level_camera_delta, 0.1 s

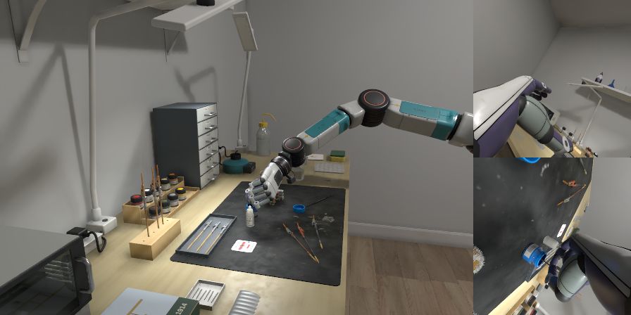R 12 386 975, -91 42 1, 10 24 -97, 0, tips 17 41 103, 21 51 102, 7 33 70, -8 29 64, -17 31 57. L 464 87 600, -84 11 54, 53 41 74, 93, tips 15 10 122, 21 -103 119, 4 -105 123, -13 -106 119, -28 -101 98. Camera 440, -1 25 97, 100 3 0

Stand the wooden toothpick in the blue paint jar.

R500504500500500500500t501506497i501494495m500500500r500500499l501500501 L500500500
